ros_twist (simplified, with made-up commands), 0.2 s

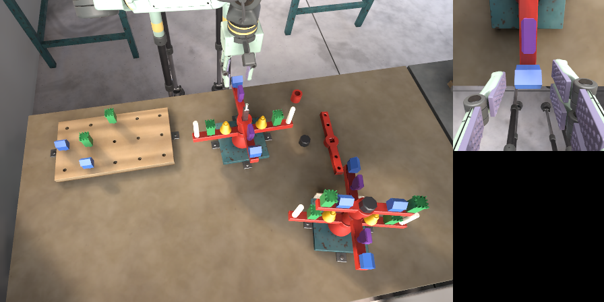R 605 90 165, 0 -1 -100, 6 -100 1, 47. Camera 1126 -23 776, -45 8 -89, 13 99 2

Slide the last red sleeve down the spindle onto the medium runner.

twist: {linear: {x: -0.008, y: 0.065, z: 0.156}, angular: {x: 0.00, y: 0.00, z: 0.00}}
gripper: {position: 0.047}
